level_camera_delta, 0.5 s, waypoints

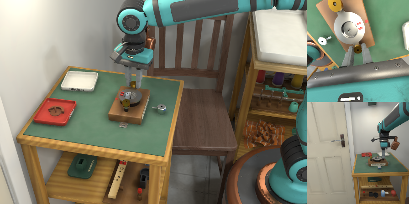R -42 618 904, 0 100 0, -94 0 35, 22. Camera 1523, 2 61 79, 100 -3 0

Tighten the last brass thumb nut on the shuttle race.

R500500501500534500478
